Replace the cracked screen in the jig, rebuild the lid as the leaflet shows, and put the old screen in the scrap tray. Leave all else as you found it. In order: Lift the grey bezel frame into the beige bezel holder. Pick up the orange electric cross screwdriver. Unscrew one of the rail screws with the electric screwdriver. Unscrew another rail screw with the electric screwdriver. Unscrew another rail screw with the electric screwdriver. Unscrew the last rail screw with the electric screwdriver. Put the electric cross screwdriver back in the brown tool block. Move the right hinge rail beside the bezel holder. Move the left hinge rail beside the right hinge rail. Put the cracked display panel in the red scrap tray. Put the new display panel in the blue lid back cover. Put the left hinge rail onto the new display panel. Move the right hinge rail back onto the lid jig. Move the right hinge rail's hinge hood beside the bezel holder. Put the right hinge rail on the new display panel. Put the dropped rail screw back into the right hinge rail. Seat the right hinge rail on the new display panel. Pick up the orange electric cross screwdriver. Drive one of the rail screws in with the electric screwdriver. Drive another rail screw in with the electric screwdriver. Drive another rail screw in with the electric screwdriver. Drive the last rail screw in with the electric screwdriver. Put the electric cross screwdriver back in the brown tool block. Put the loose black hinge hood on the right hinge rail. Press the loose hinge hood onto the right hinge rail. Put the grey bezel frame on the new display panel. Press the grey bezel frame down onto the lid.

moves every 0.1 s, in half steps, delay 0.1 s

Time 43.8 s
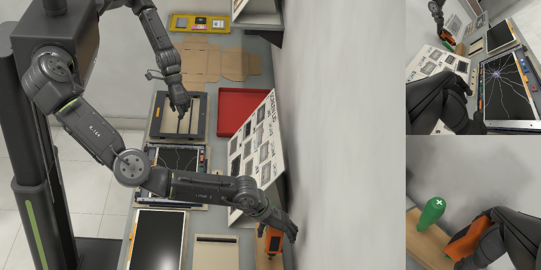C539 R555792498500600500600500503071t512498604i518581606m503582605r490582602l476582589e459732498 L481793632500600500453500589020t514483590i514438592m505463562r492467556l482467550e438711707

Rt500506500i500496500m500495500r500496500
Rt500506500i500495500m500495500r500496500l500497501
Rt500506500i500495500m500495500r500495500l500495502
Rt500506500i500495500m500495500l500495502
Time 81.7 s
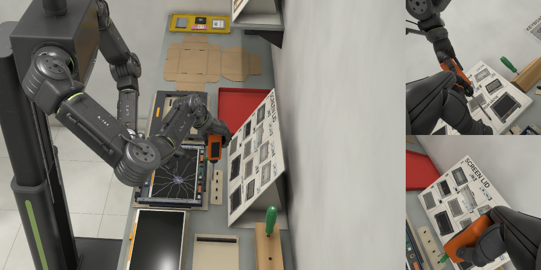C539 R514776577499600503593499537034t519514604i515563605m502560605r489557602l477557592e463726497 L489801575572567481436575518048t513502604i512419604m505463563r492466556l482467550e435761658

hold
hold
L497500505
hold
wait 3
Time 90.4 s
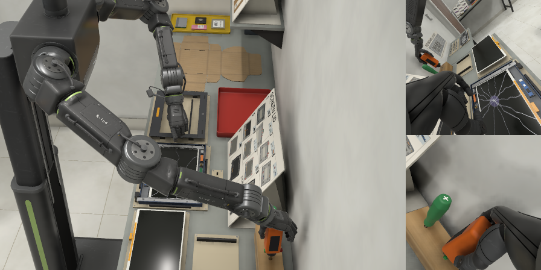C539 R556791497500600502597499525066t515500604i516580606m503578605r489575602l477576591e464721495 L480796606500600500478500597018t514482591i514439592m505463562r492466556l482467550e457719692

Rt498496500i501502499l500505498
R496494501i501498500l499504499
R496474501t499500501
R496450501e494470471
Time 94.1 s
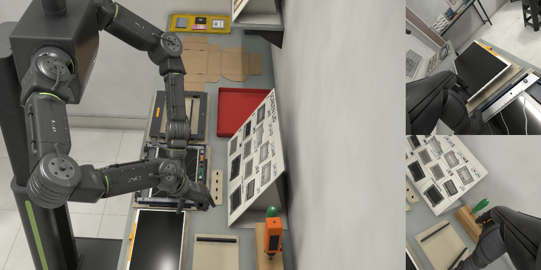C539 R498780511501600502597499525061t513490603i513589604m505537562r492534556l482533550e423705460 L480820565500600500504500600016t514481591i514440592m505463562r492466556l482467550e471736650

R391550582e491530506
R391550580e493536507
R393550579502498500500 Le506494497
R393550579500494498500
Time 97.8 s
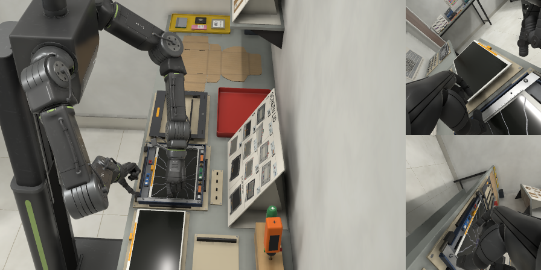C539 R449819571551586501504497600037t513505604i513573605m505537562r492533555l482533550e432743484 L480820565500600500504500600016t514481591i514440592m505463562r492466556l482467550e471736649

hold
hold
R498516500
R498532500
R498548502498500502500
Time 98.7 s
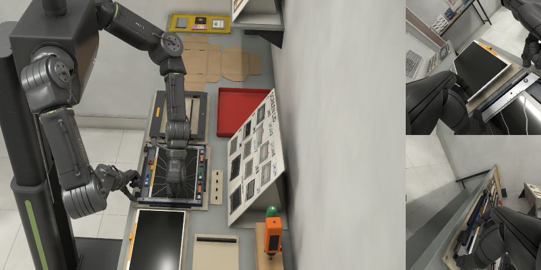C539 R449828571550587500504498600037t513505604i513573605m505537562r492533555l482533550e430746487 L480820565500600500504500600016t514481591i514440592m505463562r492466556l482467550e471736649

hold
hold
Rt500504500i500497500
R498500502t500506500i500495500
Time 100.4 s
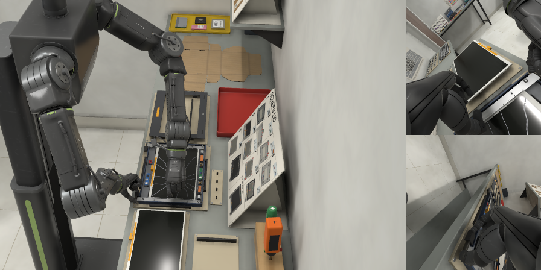C539 R449831571550587500504498600023t513514604i513562605m505537559r492534553l483533548e429748488 L480820565500600500504500600016t514481591i514440592m505463562r492466556l482467550e471736649

R500468502m500500497r500500498l500500498
R502460502
R504456501m500500498r500500498l500501498
R502458502m500500498r500500498
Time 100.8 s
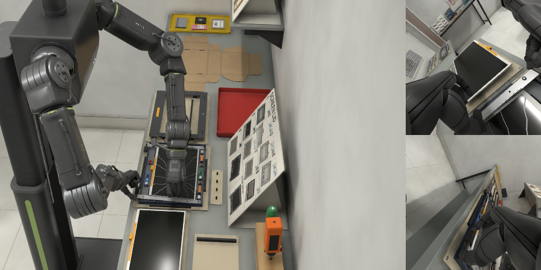C539 R449827571550587500504498600023t513514604i513562605m505537555r492534550l482533545e431746486 L480820565500600500504500600016t514481591i514440592m505463562r492466556l482467550e471736649

R502470502
hold
Rm500501499r499501499l500501499
hold
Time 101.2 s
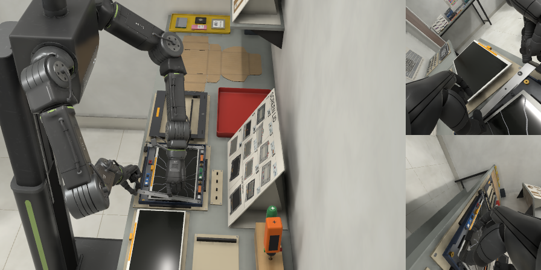C539 R450821571550587500504498600023t513514604i513562605m505537554r492534548l482534544e432743484 L480820565500600500504500600016t514481591i514440592m505463562r492466556l482467550e471736649

hold
L498526502
Rr500501499 L500550502
L500564502
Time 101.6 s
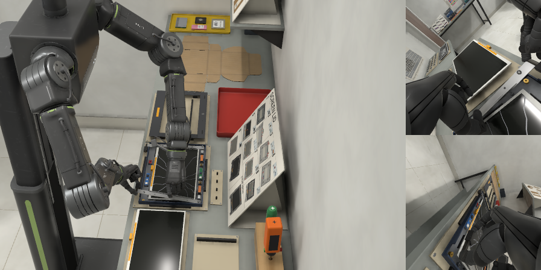C539 R450821571550587500504498600023t513514604i513562605m505538553r491535548l482535543e432743484 L480824565500600500504500600016t514481591i514440592m505463562r492466556l482467550e471737648

L500556500
L498536502
hold
L498504502
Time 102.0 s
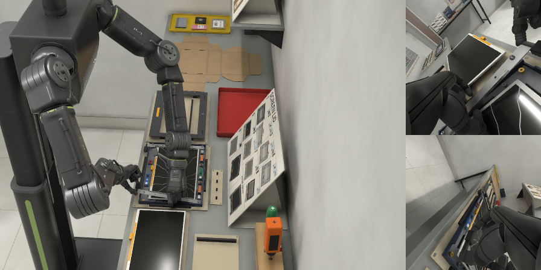C539 R450821571550587500504498600023t513514604i513562605m505538553r492535547l482535543e432743484 L480831565500600500504500600016t514481591i514440592m505463562r492466556l482467550e468741644

Lt500498500i500503500
Lt501496500i501505500
Lt501496500i501505500
Lt501497500i501505500
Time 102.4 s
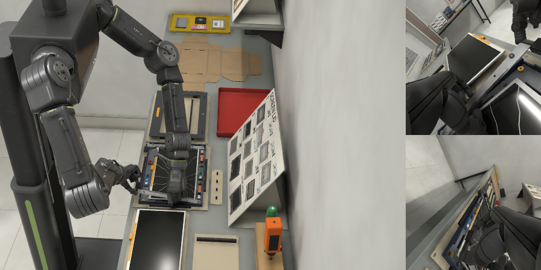C539 R450821571550587500504498600023t513514604i513562605m505538553r492535547l482535543e432743484 L480831565500600500504500600012t514478591i515443592m505463562r492466556l482467550e468741644

Lt500498500i500505500
Lt500498500
Lt500498500
Lt500497500
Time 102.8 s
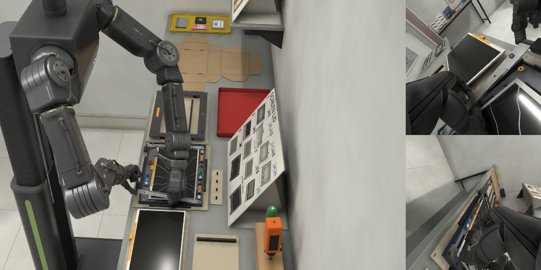C539 R450821571550587500504498600023t513514604i513562605m505538553r492535547l482535543e432743484 L480831565500600500504500600006t515475591i515449592m505463562r492466556l482467550e468741644

Lt500500499i500502499
Lt500497497i501505497m500500499r500500498l500500499
R498498500 L498496500t501492495i502509495m500500497l500500498
R498494500 L498486500t501489495i502511494r500500497l501500498
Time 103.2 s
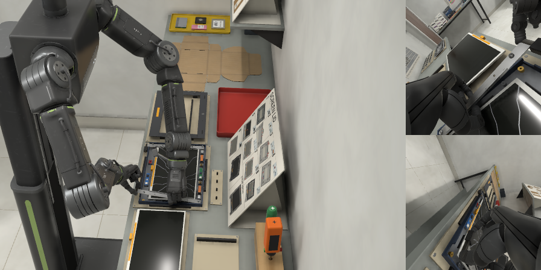C539 R450821571550587500504498600023t513514604i513562605m505538553r492535547l482535543e432743484 L480831565500600500504500600003t515474589i516452590m505463562r492466555l482467550e468741644

R498490500 L498474500i501508497m500500497l501500498
R498488502 L498464502t499503503i498492504m500500502r500500502l500500501
R498490502 L500464502t499505503m500501503r500500502
R498492502 L500472502m500501504
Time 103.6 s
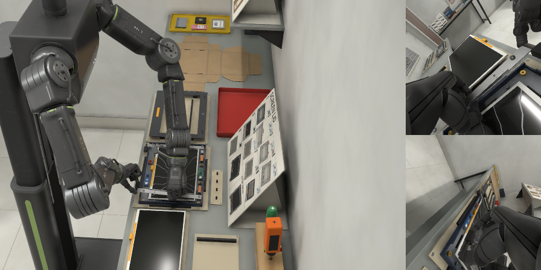C539 R450820571550587500504498600023t513514604i513562605m505538553r492535547l482535543e432743484 L480827565500600500504500600000t515469589i516455589m505464560r492466554l482467549e469739646

Lt500503502m500500502r500500501l500500501
R498498500
hold
hold
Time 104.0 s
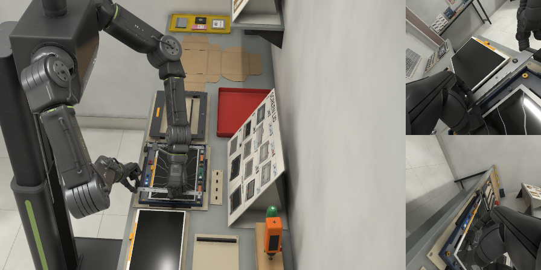C539 R450819571550587500504498600023t513514604i513562605m505538553r492535547l482535543e433742484 L481825565500600500504500600004t515473591i515449591m505464563r492466555l482467550e470738647

Lt500499499
L498498500
R498500502500500498500
hold
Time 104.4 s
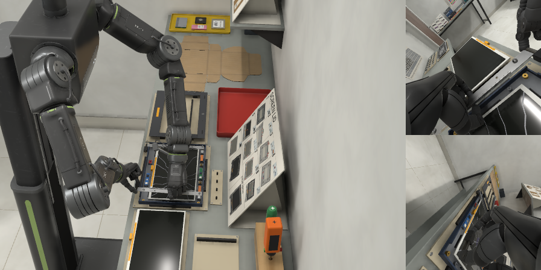C539 R450819571550587500504498600023t513514604i513562605m505538553r492535547l482535543e433742484 L481825565500600500504500600003t515473591i515449591m505464563r492466556l482467550e470738647

hold
hold
R498498500 Lt500499500 B500502500
B499508500
L496498503 B499518500
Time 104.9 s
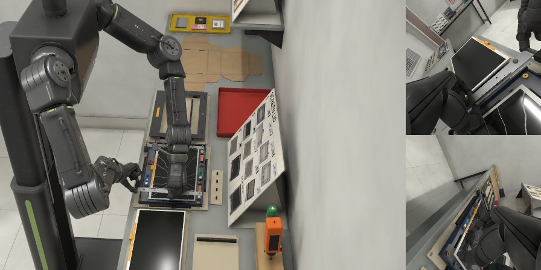C539 R450819571550586500504498600023t513514604i513562605m505538553r492535547l482535543e432742484 L481825565500600500504500600003t515472590i515449591m505464563r492466556l482467550e470738647

R497498507500500500500 B498529499
B498539499
Rt500524494r500501500 B497548499
R499500504 B497555500
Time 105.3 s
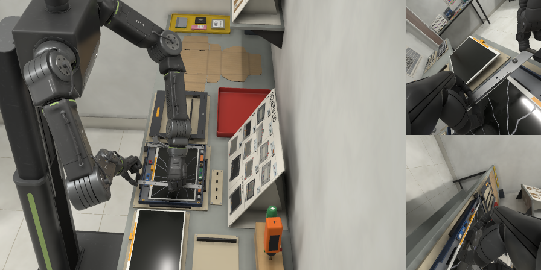C539 R450819581550586500504497600023t513514604i513562605m505538553r492535547l482535543e432743495 L480825576500600500504500600003t515472591i515449591m505464563r492466556l482467550e470738659

B496560499
B496564499
B496568499
B496569499
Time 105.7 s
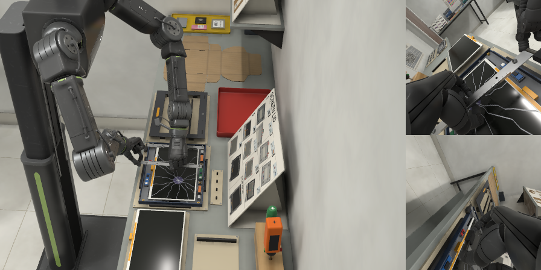C539 R450819607550586500504497600023t512514604i513562605m505538553r492536547l482535543e431743520 L480825601500600500505500600003t515472591i515449591m505464563r492466556l482467550e470738683

B495568499
B495566499
B496562499
B497556500
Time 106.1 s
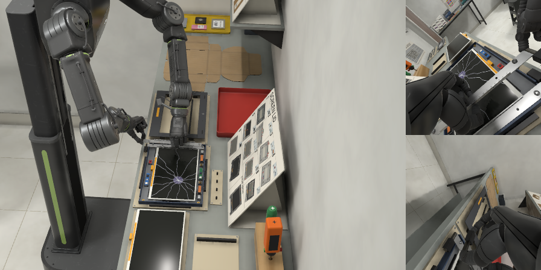C539 R449819636550586500505497600023t512514604i513562605m505538553r492536547l482535543e431742549 L479825631500600500505500600003t515472591i515449591m505464563r492466556l482467550e470738712

B497549500
B497541499
B498532499
B499522500
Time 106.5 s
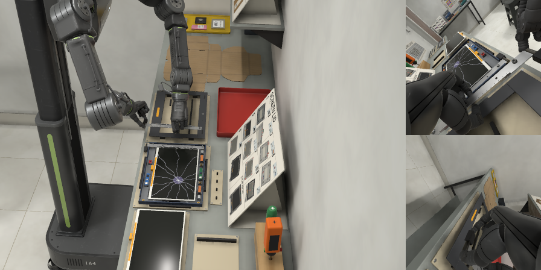C539 R449819658550586500505498600023t512514604i513562605m505538553r492536547l482535543e430742570 L479825652500600500505500600003t515472591i515449591m505464563r492466556l482467550e470738734

B499511500
hold
hold
hold
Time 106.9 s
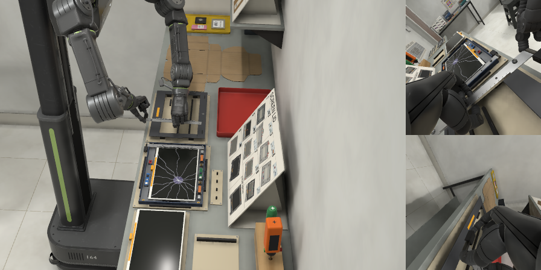C539 R449819664550586500505498600023t512514604i513562605m505538553r492536547l482535543e430742576 L479825658500600500505500600003t515472591i515449591m505464563r492466556l482467550e470738739

hold
hold
hold
hold
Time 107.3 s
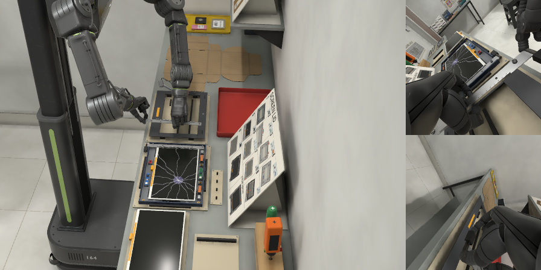C539 R449819663550586500505497600023t512514604i513562605m505538553r492536547l482535543e430742576 L479825657500600500505500600003t515472591i515449591m505464563r492466556l482467550e470738739

hold
R500500502 L500498502
R511498516500498500500 L512498518500498500500
R525498534 L525500538
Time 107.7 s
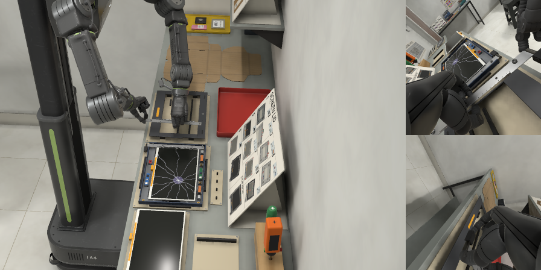C539 R449819663550586500505497600023t512514604i513562605m505538553r492536547l482535543e430742576 L479825657500600500505500600003t515472591i515449591m505464563r492466556l482467550e470738739

R541500553500496502500 L541502557500496502500
R549506564500494502500 L550508568500496502500
R541524553 L541526557500496502500
R527540536 L525544538
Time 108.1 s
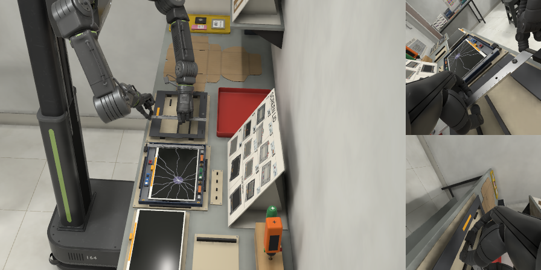C539 R455820670550587501503497600023t512514604i513562605m505538553r492536547l482535543e436744582 L485825665499600500503500600003t515472591i515449591m505464563r492466556l482467550e470736744

R511544516 L511546516
R501538504 L501538506t500503499i500497500
R498524500t502524495 L498522502t499510500i499491500
Lt499514500i499490500
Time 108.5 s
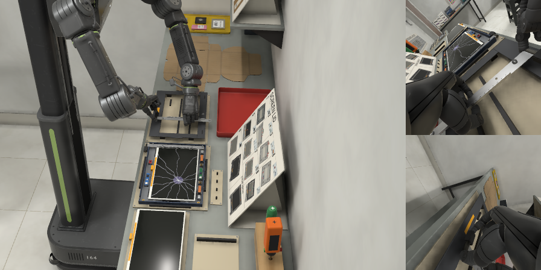C539 R458826675549587502502497600023t512514604i513562605m505538553r492536547l482535543e437748588 L489832670498600500502500600004t515472590i515448591m505464563r492466556l482467550e466741744

Lt499513500
L498500500t500504500
Lt500499500
Rt502518496i502482495 Lt500497500
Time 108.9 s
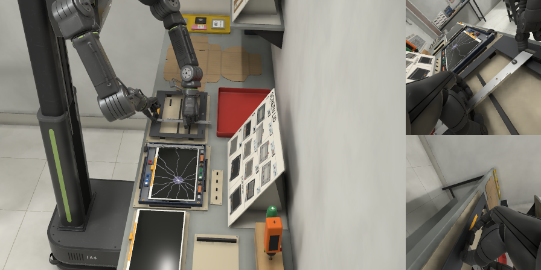C539 R458828675549587502502497600023t512514605i513561605m505538553r492536547l482535543e436749589 L489834670499600500502500600022t514486590i514439591m505464563r492466556l482467550e465742743

Rt501506499i501494499
Rt500499500i500501500
Rt500499500i500501500
Rt500498500i500501500
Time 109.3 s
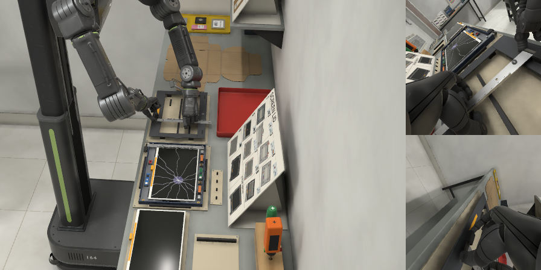C539 R458828675549587502502497600025t512513605i513563606m505538553r492536547l482535543e436749589 L489834670499600500502500600019t514483590i514439591m505464563r492466556l482467550e465743743

Rt500498500i500502500
Rt500495500i500506500m500500501r500499501l500499501
Rt501492500i500509500m500499505r500499504l500500502
Rt501494500i500507500m500498506r500499503l500498504
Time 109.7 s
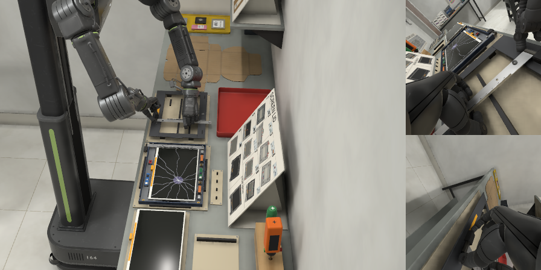C539 R458828675549587502502497600033t511508605i513569606m505537554r492535548l482535544e436749589 L489834670499600500502500600019t514483590i514439591m505464563r492466556l482467550e465742743

Rt501497500i500503500m500499506r500499506l500499502
R498496500m500500505r500499504l501498503 L498496500
R498476500t501500500r500499504l501499502e519484494 L498480500
R498454500t501501500r500500502l501499502e526474487 L498464500
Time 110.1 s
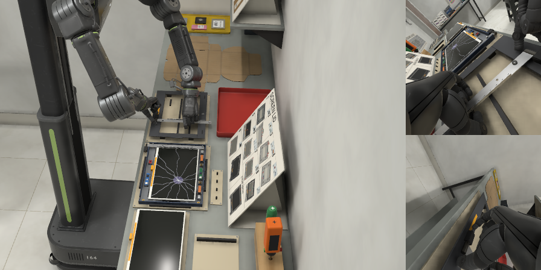C539 R458828675549587502502497600037t512505605i513572606m505536561r492534554l482533547e436749589 L489834670499600500502500600019t514483590i514439591m505464563r492466556l482467550e465742743

R500438500e529470482 L498448500e529460523
R498440500t500501500m500500501l500500501e523472481 L496442503e531454525
R498458500t500501500e516482489 L496442501e529456523
R498478500l500500501e507490495 L498450500e520466519
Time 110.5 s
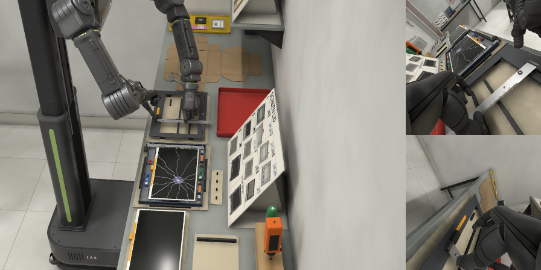C539 R458818675549587502502497600036t513506605i513572606m505536562r492534555l482532549e441744586 L489825670499600500502500600019t514483590i514439591m505464563r492466556l482467550e469737746

Re504496499 L498466500e512480510
Le505490505
hold
hold
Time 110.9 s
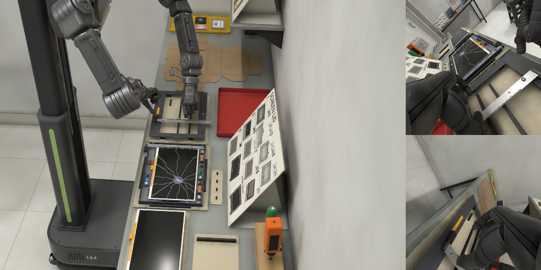C539 R458817675549587502502497600036t513506605i513572606m505536563r492534555l482532550e442743585 L489820670499600500502500600019t514483590i514439591m505464563r492466556l482467550e472732749

hold
Lt500500501i499499502
Lt501504507i499493508
Lt501514513i498483513
Lt500522512i500478510
Lt500522506
